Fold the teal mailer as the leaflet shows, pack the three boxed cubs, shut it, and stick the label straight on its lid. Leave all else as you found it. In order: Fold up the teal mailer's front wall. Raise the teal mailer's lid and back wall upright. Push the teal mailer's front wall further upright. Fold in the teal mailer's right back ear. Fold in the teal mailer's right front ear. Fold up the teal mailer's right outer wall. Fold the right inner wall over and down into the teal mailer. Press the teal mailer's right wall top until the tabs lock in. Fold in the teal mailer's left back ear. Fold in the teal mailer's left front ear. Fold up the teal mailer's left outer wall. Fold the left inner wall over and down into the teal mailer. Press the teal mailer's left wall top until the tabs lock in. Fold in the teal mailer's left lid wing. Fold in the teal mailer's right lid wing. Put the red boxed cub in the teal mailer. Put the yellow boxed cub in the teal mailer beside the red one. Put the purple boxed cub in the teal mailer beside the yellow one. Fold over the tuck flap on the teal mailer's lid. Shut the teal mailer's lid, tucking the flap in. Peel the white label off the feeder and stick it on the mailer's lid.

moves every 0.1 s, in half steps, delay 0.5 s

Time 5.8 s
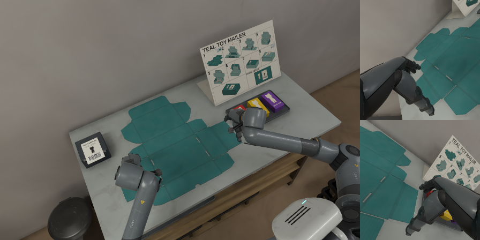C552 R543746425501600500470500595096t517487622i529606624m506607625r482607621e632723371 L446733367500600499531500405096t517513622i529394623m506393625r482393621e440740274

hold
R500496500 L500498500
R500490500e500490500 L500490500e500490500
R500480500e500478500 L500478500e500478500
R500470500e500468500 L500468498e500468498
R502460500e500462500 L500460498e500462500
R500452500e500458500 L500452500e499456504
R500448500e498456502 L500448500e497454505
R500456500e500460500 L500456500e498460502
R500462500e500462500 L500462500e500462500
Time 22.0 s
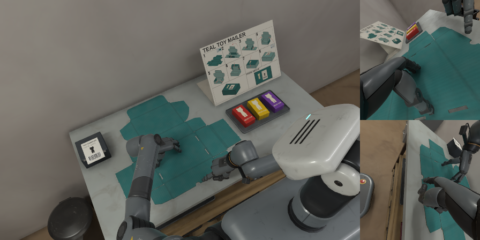C552 R530760375527596507404526511000t534582588i532632608m506540564r487537559e627688377 L468766403501600503424502435096t517512621i529394623m506394625r482393621e457699303

hold
hold
hold
Lm500512501
Ri500497502
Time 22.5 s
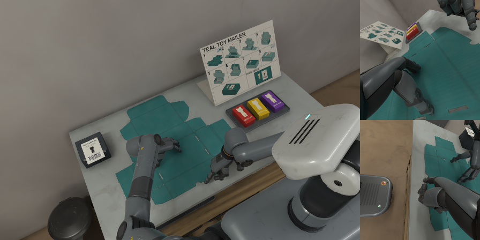C552 R531758374539591490408540503000t534582588i532632608m506540564r487537559e622685383 L468766403501600503424502435096t517512621i529394623m506394625r482393621e457699303

Ri499495503
hold
hold
Lm500512502
Ri500504497
Lm500511502
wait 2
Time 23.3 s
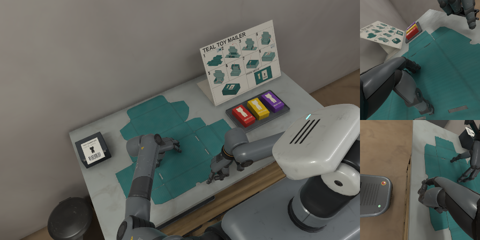C552 R531758374539591490408540503000t534582588i531624614m506540564r487537559e622685383 L468766403500600503424502435096t517512621i529394623m506394624r482393621e457699303

Lm500511503
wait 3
Lm500511502
hold
R498510502
R498522502
R498530502
R497530503 Lm500510502
R496520501i500503497
R500518502
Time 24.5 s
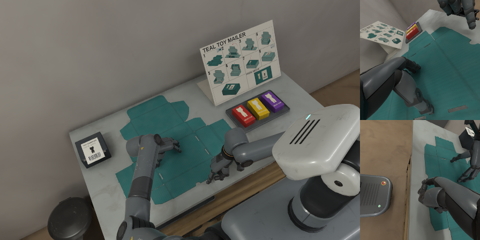C552 R531758374539591490408540503000t534582588i531626613m506540564r487537559e622685383 L468766403501600503424502435096t517511621i529394623m506393625r482393621e457699303

Lt502497501
R500516502
hold
Ri501505496
hold
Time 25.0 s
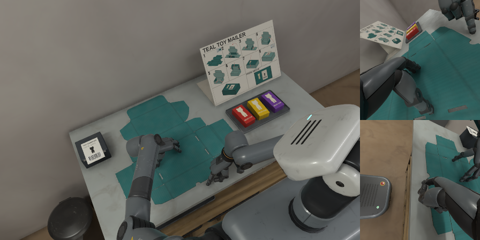C552 R531763374537593490407537503000t534582588i531624614m506540564r487537559e622687381 L468766403500600503424502435096t517511622i529394623m506393625r482393621e457699303

hold
R495510513488502484500 Lm500509501
R487508525481500480500
R486510528493500485500
R490512521509502496500
R499516513519504502500i501505496 Lt503497500
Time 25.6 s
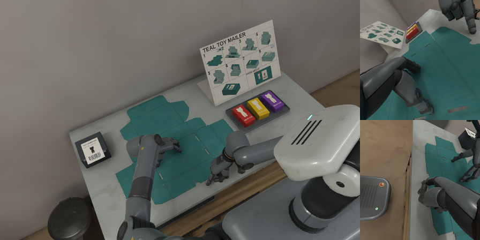C552 R531763374535593490407536503000t534582588i531624614m506540564r487537559e622687381 L468766403500600503424502435096t517512622i529394623m506394625r482393621e457699303

R502518510526504505500i501505496 Lm500509502
R503518512528506506500i501505496
R503516512528506508500 L497524495
R503512512528506508500i501505496 Lt503498501m500508502
R502508510528506508500i501505496
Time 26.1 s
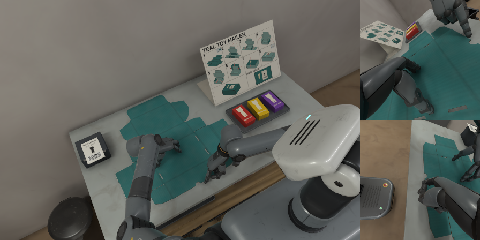C552 R528763377537592487407538500000t534582588i531624614m506540564r487537559e619687382 L468766403500600502424502435096t517511622i529394623m506393624r482393621e457699303

R501502512525506509500 Lm500507502
R499496513519506510500 Lm500506502
R497488513514504509500i501505496 Lm500505502
R495484513510504506500i501505497
R495488513 Lm500504502
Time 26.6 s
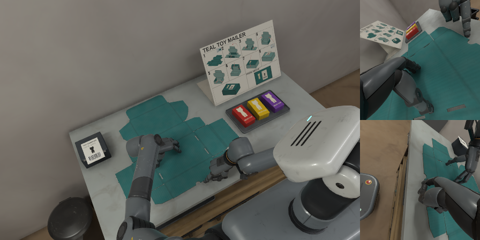C552 R529764377525596509403524507000t534582588i531623615m506540564r487537559e627690376 L468766403500600503424502435096t517510621i529394623m506395624r482393621e457699303

R494494512i501505497
hold
Lt501499500m500504501
Lm500503501
hold
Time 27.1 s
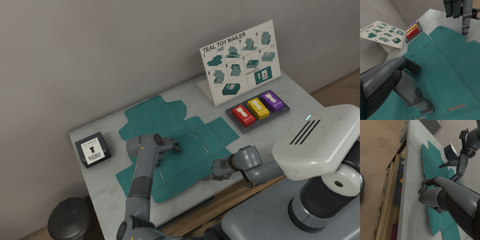C552 R529763377518596521402516510000t534582588i531622616m506540564r487537559e630690373 L468766403500600503424502435096t518510622i529394623m506395625r482393621e457699303

Lt500499500
R494496512501504504500 Lm500502501
R492486518499504504500
R486470528495502507500
R480460539489502507500i501505497 Lm500502501
R475458545482502502500i501505497e486460540
R483458533485504499500i501505497e487464534
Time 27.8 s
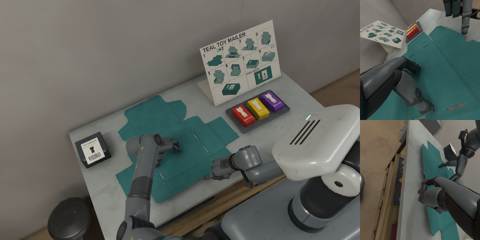C552 R529762378518596521402516510000t534582588i531622616m506540564r487537559e630690373 L468766403500600503425502434096t518510622i529394623m506394625r482393621e457699303

R495460505496504499500i501505497
R511490475505506497500i501505497
R523534456511504495500i501504496 Lm500502501
R521560458514502499500i500503497
R511568475515502501500i500503498
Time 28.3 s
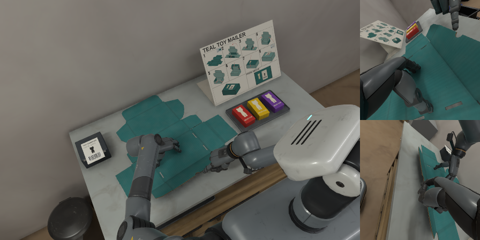C552 R527754383516598511401515507000t534582588i530618618m506540564r487537559e630684379 L468766403500600502424502434096t516509622i529394623m506393625r482393621e457699303

R498552500511500502500 Lt502499501
R486524528505496503500
R479498544499490506500i500500499
R480478548495482507500i500499500 Lt503499500
R481470551491476506500
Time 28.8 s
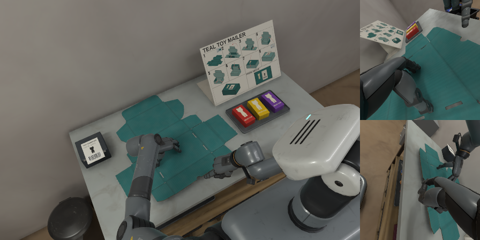C552 R530761375518596519402516511000t534582588i531624614m506540564r487537559e632689373 L468766403500600502424501435096t517509622i529394623m506393625r482393621e457699303

R478470556488476503500i500501500
R473472561488478501500i500498501
R471476562490480500500i500497502
R470482560492482500500i500501500
R471492562492484500500i500499501
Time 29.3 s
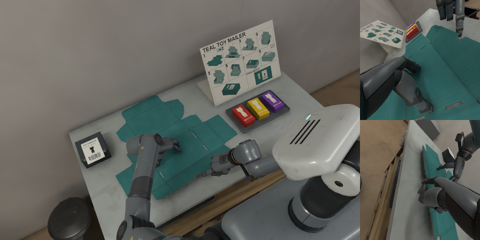C552 R526760384510597520401511498000t534582588i531624614m506540564r487537559e630684379 L468766403500600502424501435096t517509622i529394623m506393625r482393621e457699303

R468498560492490500500i500500501e454472531
R468506558491496498500i500502499 Lt504500501
R470520556491500496500i501505497m500500501
R473534553492504494500 Lt504500500
R480530537495504495500i501504497
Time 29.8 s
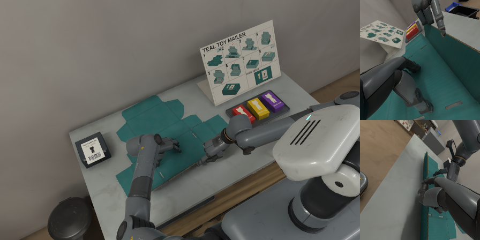C552 R519755398506599513404509475000t534582588i531624614m506540564r487537559e620671391 L468766403500600502424501435096t517509622i529394623m506393625r482393621e457699303

R490514519i501504496
R495506507500502498500
Ri501504497
R506490490498502502500
R520468469495502507500 Lm500503501
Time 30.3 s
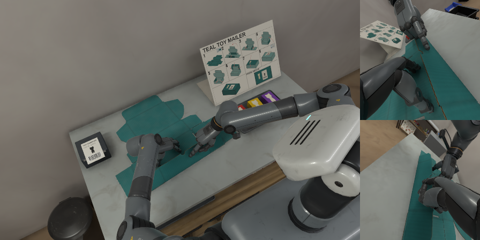C552 R513759410507600507405509472000t534582588i531627612m506540565r487537559e610670395 L468766403500600502424501435096t518510622i529394623m506393624r482393621e457699303

R527456455486504511500i500503497
R531452454476508513500i500501499
R521466467480508511500m500500499
R509486484 Lt502499501
R499498496496500501500
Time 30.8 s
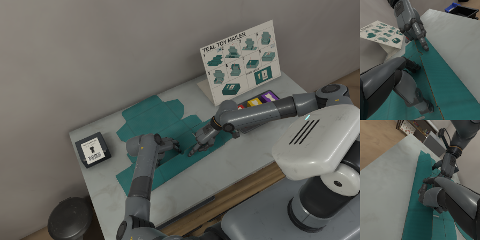C552 R514758408506600505404507472000t534582588i532631609m506540565r487537559e609671395 L468766403500600502424501435096t518509622i529394623m506393624r482393621e457699303

hold
R498502502
hold
Lt502499500
hold
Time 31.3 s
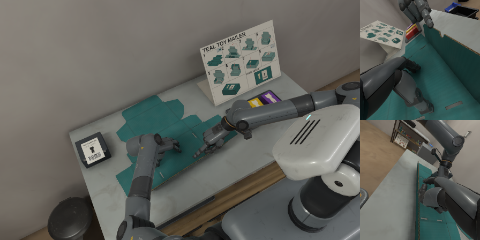C552 R519749399497600493403495476000t534582588i532630610m506540564r487537559e621666392 L468766403500600502424501435096t518510622i529394623m506393624r482393621e457699303

hold
hold
hold
hold
hold
hold
Lm500502502
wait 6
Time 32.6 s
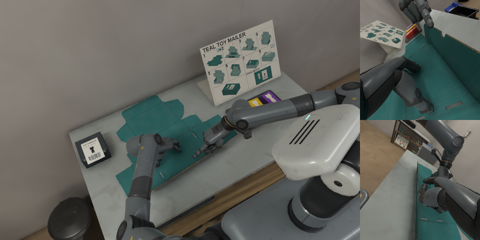C552 R519749399497600493403495475000t534582588i532630609m506540564r487537559e621666392 L468766403500600502424501435096t518509622i529394623m506393625r482393621e457699303

hold
Lm500502501
hold
Lt501499500
hold
Lm500502500
hold
hold
Lm500503501
hold
hold
hold
Lm500503502
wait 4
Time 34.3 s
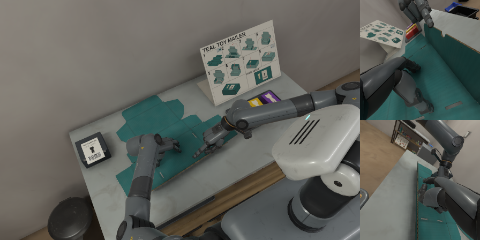C552 R519749399497600493403495475000t534582588i532631609m506540564r487537559e621666392 L468766403500600502424501435096t517509622i529394623m506393624r482393621e457699303

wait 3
Lt502499501
Lm500504502
hold
L498524490t501496502i500501500m500504501r500501500
L480498484t500486502i499506501m500507500r501507500
L454462476t500483501i499511501m500512499r501512500
R493500532502506500500e489492507 L437426477i499515501m500511500r501512500
R488496574506512501500 L439410477t499491499i499513500m500511500r501512500
R485496600507516503500 L456422479498494500500t499490500i499512500m500512500r501512500
R485498608506518501500 L478438482498484500500i499511500m500512500r501512500
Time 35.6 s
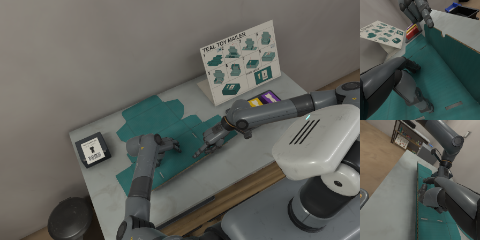C552 R519749400497600493403495476000t534582588i532631609m506540564r487537559e621666392 L467765401500600501424501435093t517505624i529396624m506395625r482395621e456699302

R488498611505528495500 L509462484498470500500t500493500i499512500m500512500r501512500
R495498616504540489500 L537482483500456498500i499506500m500512500r501511500
R502498618500552484500 L556492483500450498500i500505500m500505500r500505500
R506498620500558480500e444490515 L560494484500450500500t500498500i500503500m500505500r500504500
R504490602499558476500e438482516 L560494486500448500500t500501500i500501500m500501500
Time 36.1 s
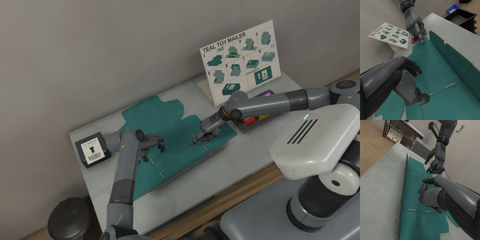C552 R516749416496600496401495485000t534582588i532631609m506540564r487537559e618666394 L454747396500600500427500432057t517487624i527415625m506413625r484413621e448695296

R504478573496556472500 L559494487500448498500t501489499i499507499m500505499
R507460529493554467500 L558494485500448498500t500498500i500501500m500501500
R508444488490550463500 L558494483500448500500
R505452478493534471500 L560494483500448500500
R504478489 L558494485500448500500
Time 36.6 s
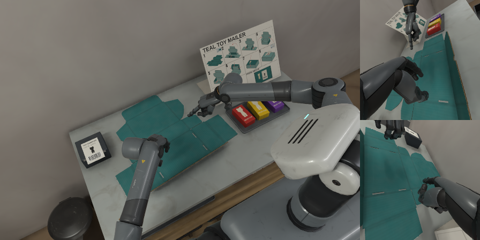C552 R517747450511599494406512532000t534582588i532631609m506540564r487537559e602665398 L467742392500600500466500406040t517482624i526425625m506425625r485425621e452703281

L557494489498448500500
L557494489498448500500
L557498487498450500500
L552502486500454500500e543510517
L537516490500468502500e515502513
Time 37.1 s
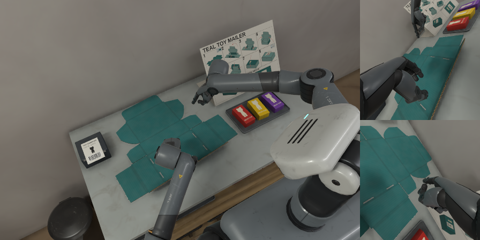C552 R518737451530593481429536561000t534582588i532631609m506540564r487537559e595658400 L482741388501600500510500400037t517480623i526427625m506427625r485426621e465712278

L518536496498484502500e505500503
L503546503498494500500
L495546507500498498500
L494544510
L492542512
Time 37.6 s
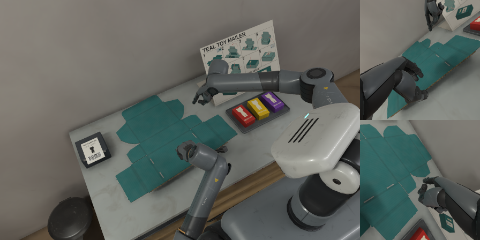C552 R519737451531593481429536560000t534582588i532631609m506540564r487537559e594658400 L497741384500600500555501416037t517480623i526427625m506427625r485426621e482718281

L494530510
L497512503
hold
hold
hold
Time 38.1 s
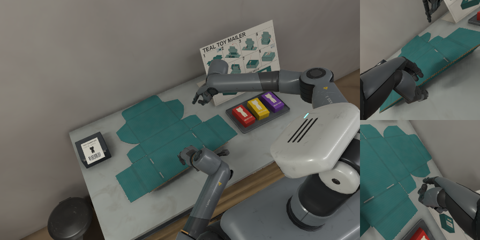C552 R519737451531593481429536560000t534582588i532631609m506540564r487537559e594658400 L497752386500600500557500418037t517480623i526427625m506427625r485426621e483718281

hold
R500500498
R502500498
L500500500
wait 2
Lt500497500i500504500m500504500r500504500
